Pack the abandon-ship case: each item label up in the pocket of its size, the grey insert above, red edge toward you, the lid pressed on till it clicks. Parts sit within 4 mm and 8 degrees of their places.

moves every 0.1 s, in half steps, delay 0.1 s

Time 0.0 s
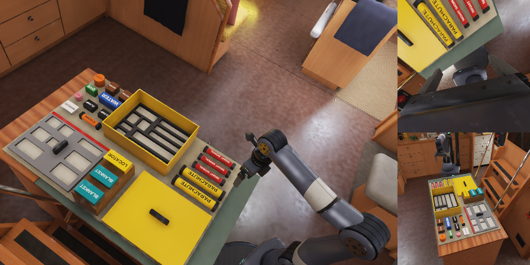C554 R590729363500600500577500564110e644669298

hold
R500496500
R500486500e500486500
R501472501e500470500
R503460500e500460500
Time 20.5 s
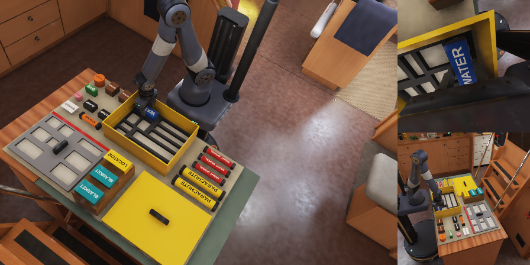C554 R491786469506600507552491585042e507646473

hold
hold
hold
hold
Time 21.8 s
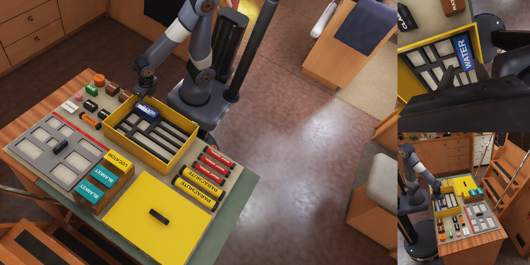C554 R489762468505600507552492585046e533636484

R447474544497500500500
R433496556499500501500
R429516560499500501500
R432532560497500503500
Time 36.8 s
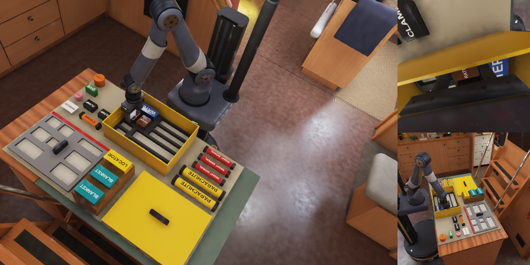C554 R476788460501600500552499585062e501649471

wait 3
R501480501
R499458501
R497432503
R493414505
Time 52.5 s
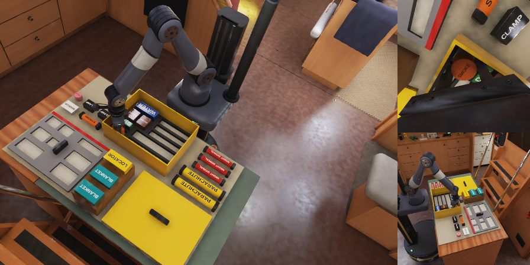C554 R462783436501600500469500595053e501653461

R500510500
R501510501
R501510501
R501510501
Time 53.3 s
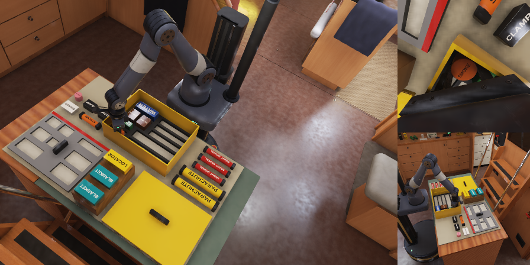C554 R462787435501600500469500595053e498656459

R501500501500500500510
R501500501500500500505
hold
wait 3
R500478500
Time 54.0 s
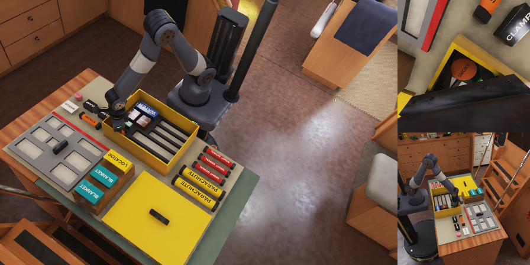C554 R462787435501600500469500595058e498656459

R500452500
R501426501
R501410501
R506412500500502500500
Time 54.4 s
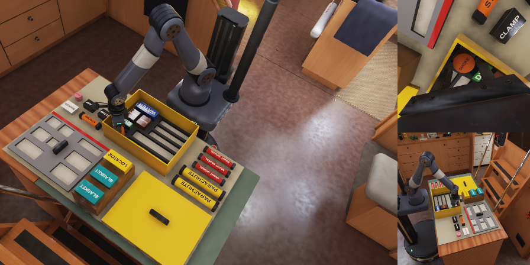C554 R462780435501600500469500595058e504651463

R513428495500504500500
R534446477500510500500
R558464460497516500494
R577478448497520500500
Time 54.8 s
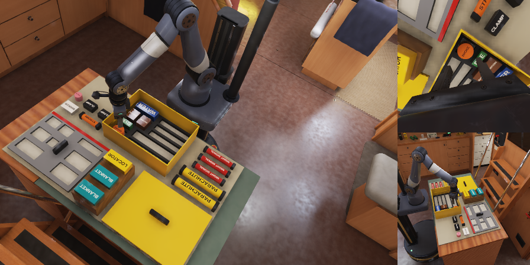C554 R466761433500600500473500596058e515644468

R584488444499522499500
R586494441499522499500
R588498439497522500500
R589502441497522500500
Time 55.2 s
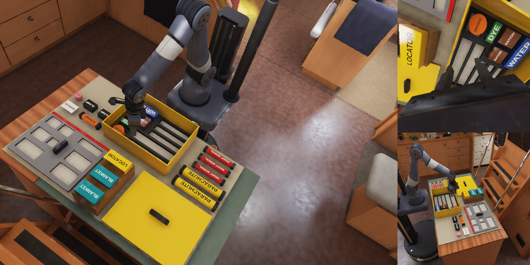C554 R481758422500600499487501599052e525641467

R589506441496522499500
R588508439496522499500
R589510438496522499500
R588512439496522499500
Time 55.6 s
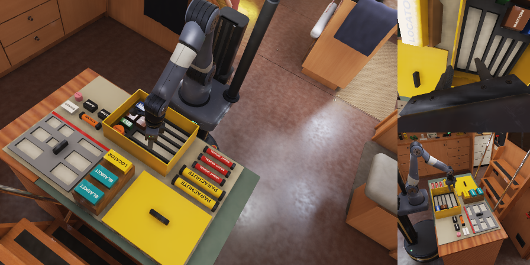C554 R503759407498600497506503600052e532641462

R586514441497522497500
R585516439499522499500
R585520439497522500500
R585522439496522499500
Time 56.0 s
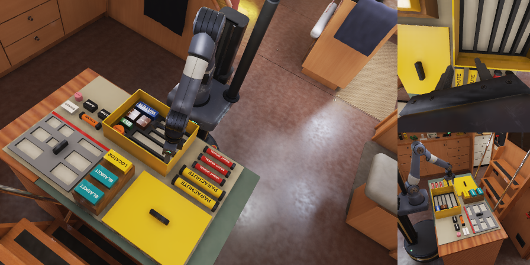C554 R522762394498600496523504597052e538643454

R582524442496522499500
R579530442497522500500
R578536444497520500500
R571544448496520499500
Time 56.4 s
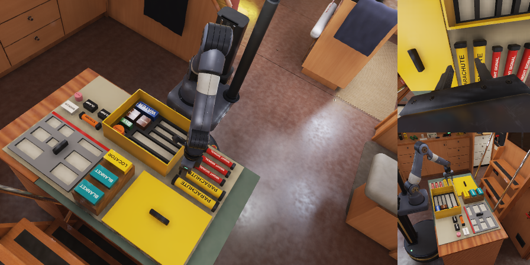C554 R538767382496600495537506593052e545649443

R559550456497520497500
R535544470499514499500
R515532487499508499500
R504516498
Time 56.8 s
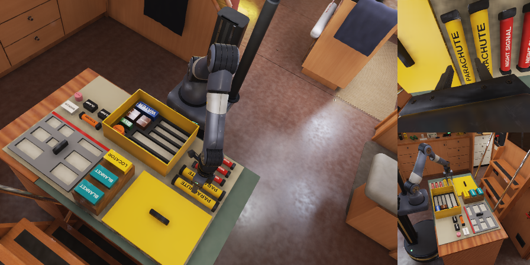C554 R553778370495600494551507586052e552657431

R500504500
hold
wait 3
R497498503
R496498504
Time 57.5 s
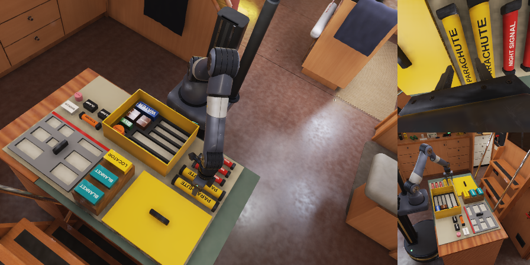C554 R553780370496600494552508585052e552658430

hold
hold
hold
R499514501
R497532500499502501500
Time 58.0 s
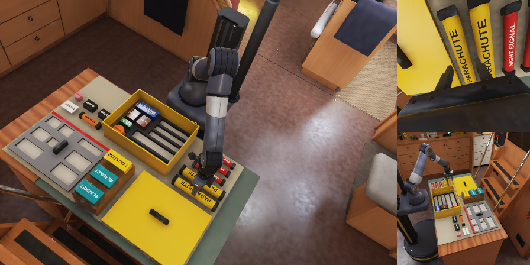C554 R553780370496600493552508585052e552658430

R496540499
R496538499
R497530500
R499520501499500499480
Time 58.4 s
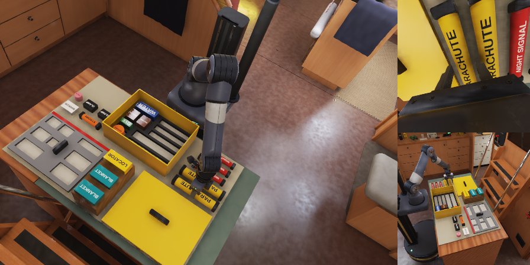C554 R552788369495600493553508584052e552663425

R499508501
R499502501
hold
hold
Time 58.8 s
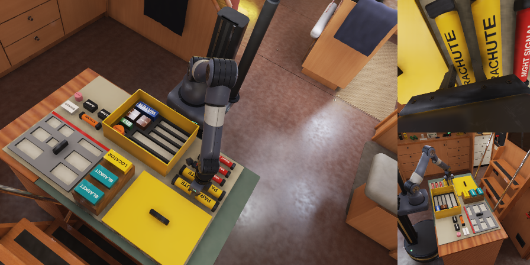C554 R552791369496600493553509584038e552664424

R499478504500500500493
R499452504500500500504
R496420504
R493400507
R485392513
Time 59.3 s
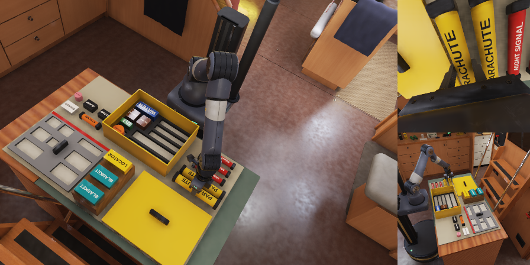C554 R552782370496600493553509584037e551659429

R474396522
R455414538
R439430552
R427460563
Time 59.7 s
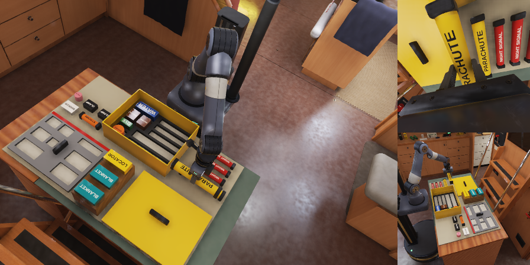C554 R546760374496600492553509584038e548648444

R420480568
R416494569
R416498569
R417498571
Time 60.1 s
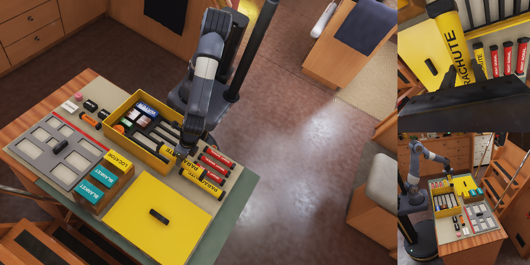C554 R529755389496600492553509584038e542641457

R416498572
R416498572
R417500568
R429510557
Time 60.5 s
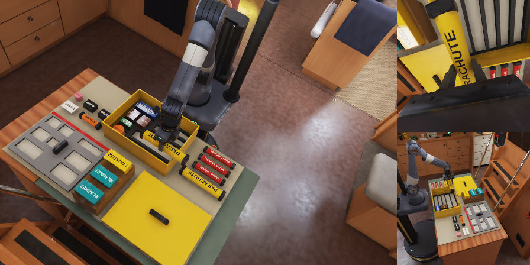C554 R511755404496600492553508584038e537639466

R444524544
R459556527
R471584511
R484596499
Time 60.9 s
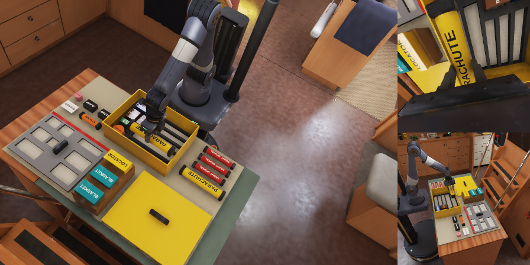C554 R500759413496600492553509584038e531640466

R493592496
R498568496
R500542497
R499520499
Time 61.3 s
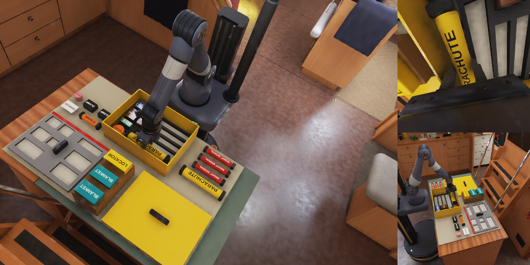C554 R496779413496600493553508584038e521648452

hold
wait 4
R501498501
hold
R501498501
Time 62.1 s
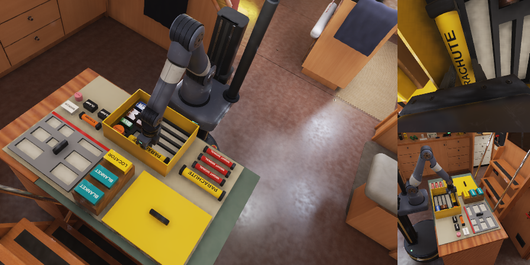C554 R496783413496600493553508584038e520649449

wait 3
R500502500
R499506499
R499508499
R500508500
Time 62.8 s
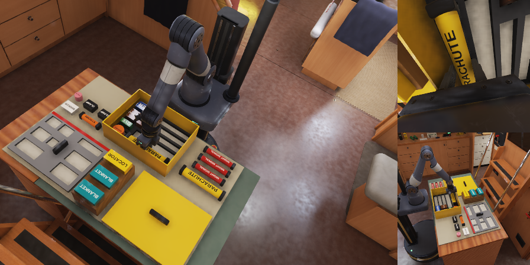C554 R496784413496600493553508584038e520650449

R500508503
R500508503500498503500
R499508501
R501508501500500500500
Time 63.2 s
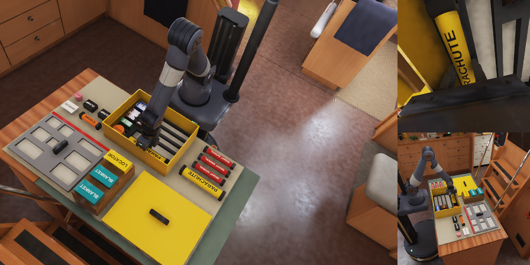C554 R496786413495600493552509585038e519651447

R501508501
R499506501
R499502501
hold
